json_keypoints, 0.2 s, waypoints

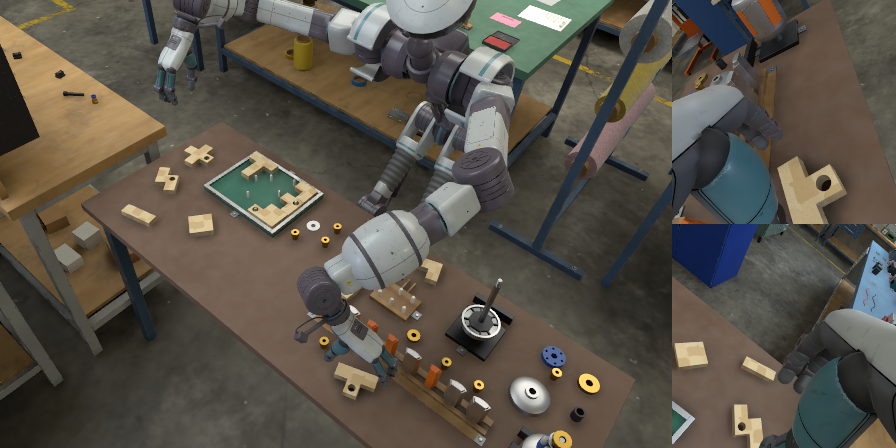R 669 -457 318, 0 0 -100, 99 16 0, 60, tips 21 18 153, 30 98 155, 6 98 155. L 894 396 68, -1 -1 -100, 33 -95 0, 119, tips 21 14 152, 30 -129 153, 5 -130 155. Base. Camera 1453 703 1243, -55 -40 -73, -64 77 6
{"right": {"points": [669.1, -457.1, 438.2, 629.5, -463.6, 318.2, 708.2, -450.4, 318.1], "thumb": [21.3, 17.9, 153.0], "index": [29.8, 98.2, 154.7], "middle": [5.9, 98.0, 154.5]}, "left": {"points": [895.1, 397.2, 187.9, 916.4, 330.7, 68.0, 870.9, 462.1, 67.7], "thumb": [21.0, 14.0, 151.7], "index": [29.6, -129.4, 153.2], "middle": [5.4, -130.1, 154.5]}, "base": [0.0, 0.0, 0.000]}

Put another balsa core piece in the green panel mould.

{"right": {"points": [668.6, -457.4, 438.1, 628.9, -463.8, 318.1, 707.9, -450.6, 318.0], "thumb": [21.0, 17.7, 152.7], "index": [29.7, 97.7, 154.9], "middle": [5.9, 98.0, 155.0]}, "left": {"points": [894.7, 395.8, 179.3, 916.8, 329.7, 59.4, 871.7, 461.2, 59.2], "thumb": [21.0, 14.3, 151.6], "index": [29.5, -128.7, 153.5], "middle": [5.4, -130.3, 154.5]}, "base": [-0.1, 0.0, 0.000]}
